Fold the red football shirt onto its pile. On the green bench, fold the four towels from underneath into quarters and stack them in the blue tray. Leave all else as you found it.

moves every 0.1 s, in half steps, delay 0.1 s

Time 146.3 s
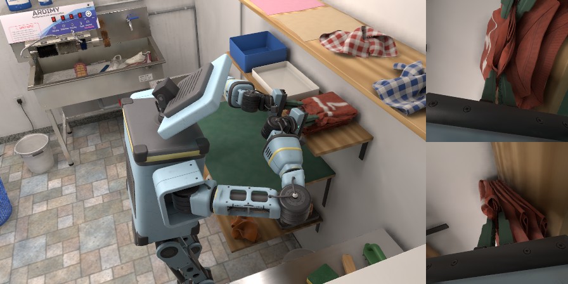C539 R589703527584520550480598494007e550707424 L581704551597520510481598493007e492706613

R500508500 L500504500
hold
hold
hold
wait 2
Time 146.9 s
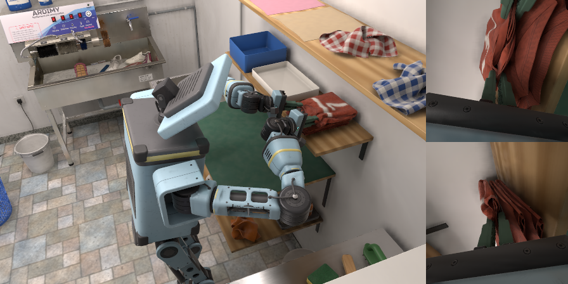C539 R589704527584520550481598494007e550708424 L580704551597520511480598494007e492707613

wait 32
R499502506 L499500504
R496500511498500500508 L496498509500500500510
R496496511500500500500 L496494509500500498500
R495498507502500498511 L497492505502500498515
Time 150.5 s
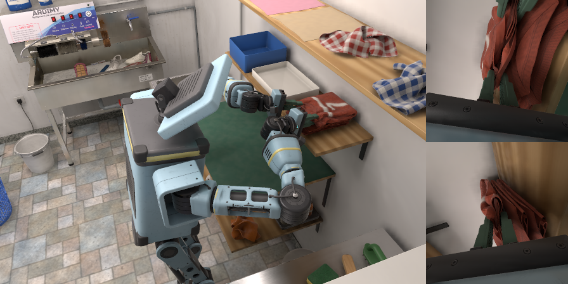C539 R588703528585520550481598493015e550707425 L580703552598520510481598494016e491707613

R498492500503500493500 L498492500503500495500
R496496499501498494506 L496494499503500493506
R493494497501498496500 L491492498501500494500
R489496496501500496500 L487496497501500496500
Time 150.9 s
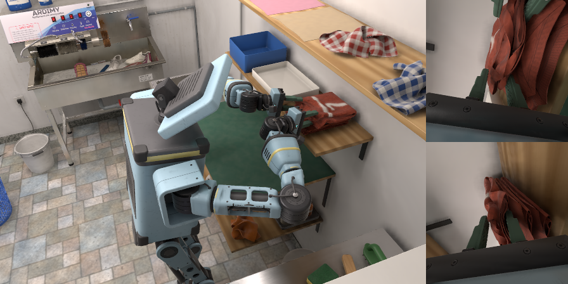C539 R588701528585515550486599495031e550707426 L579702553598515511485599495032e491707614

R482498494e499494496 L483496496
R478500493 L480498492
R474500492500496502500 L474500492500504500500
R471502488500492502500 L469500491498508500500
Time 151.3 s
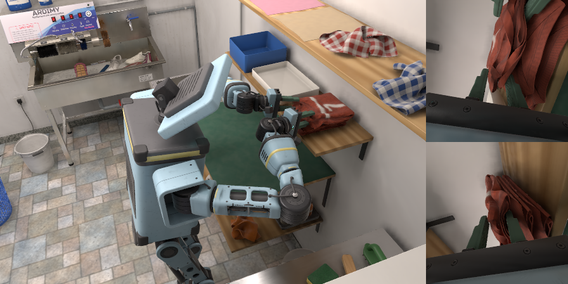C539 R584701527585513551487599496032e550707425 L575701551599514510487599496032e490707615

R468502485500490502500 L465500491498510500500
R465502481501488504500 L461500492497512503500
R463502480501486506500 L457500493497514503500e473494527
R460498478501486506503 L456498494497514505503
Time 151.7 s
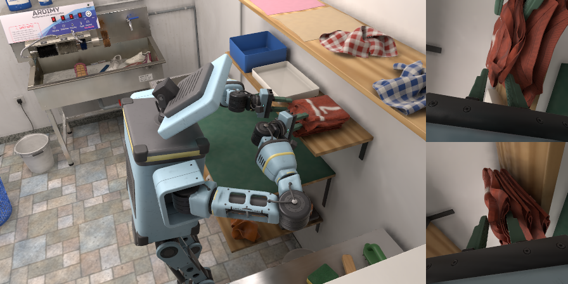C539 R576701523580515558486599495032e548707419 L568701550599515502485599495032e487707618

R461492474500488510500 L454490498495512507500
R466482469497490513504 L456480504494510512503
R472468467496494517500e484458465 L459470507493506516500
R476456466492498520504 L461458511492500520504
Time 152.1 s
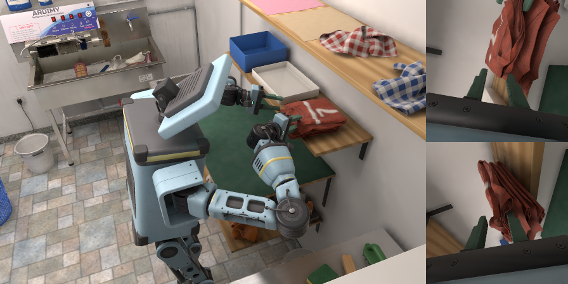C539 R569698517574522564478597493036e546705411 L558698550597521493478597493036e481704624

R482446467491502525500 L465448516493498524500
R486440466490504527500 L469442519494496528500
R489440470490504527500 L476440520494496528500
R492444475489504525500 L479444517494496526500
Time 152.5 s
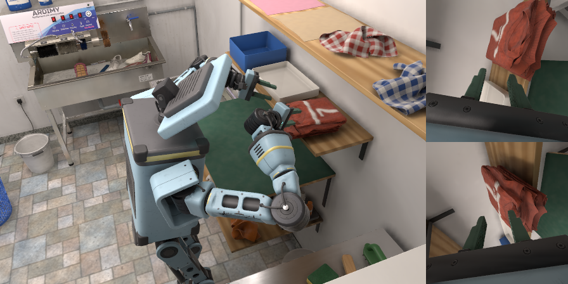C539 R565686510570538561461591487040e543693407 L550686553592538493461591487040e477694625

R496456480490504521500 L485456514495496522500
R497468486493502514500 L490468510498496517500
R500482492495502507500 L497484505
hold
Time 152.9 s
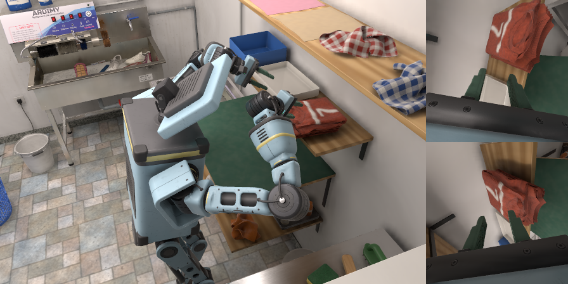C539 R564677506565551557449584483040e541685408 L547677556586551494449584483040e476685623

hold
hold
B499500500
L500500500 B490500500
B475500499
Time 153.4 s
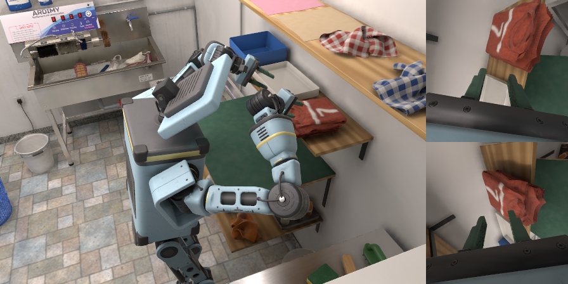C539 R564677506565551556449584483040e541684409 L547677556586551494449584483040e476684623

R491498498 L491498498500500500500 B462500499
B458500499
B465500499
B481500500
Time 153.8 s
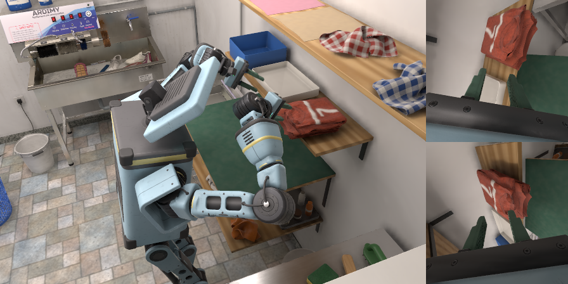C539 R550677501565551556449584483040e528684404 L534677551586551494449584483040e464684618

L518508506
hold
hold
hold
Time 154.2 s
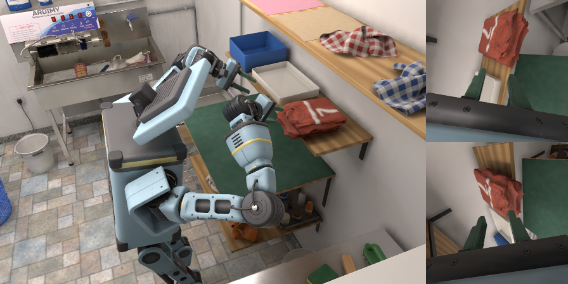C539 R547678500565552556448584483040e523685403 L531677550585552494448584483040e459684617

hold
hold
hold
hold
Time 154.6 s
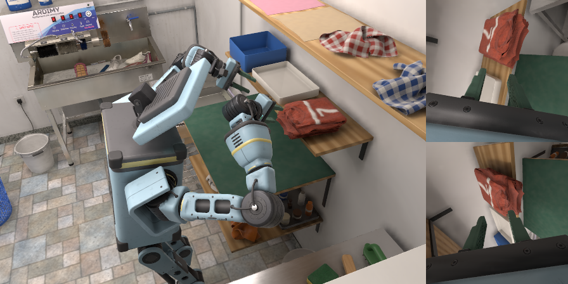C539 R546677500565551556449584483040e523684403 L529677549586551494449584483040e459684617

hold
R497516503501500496492 L500516498501500496492
R500536508502500491483 L503536497502498491483
R505548511504500489500 L509548496504498489500
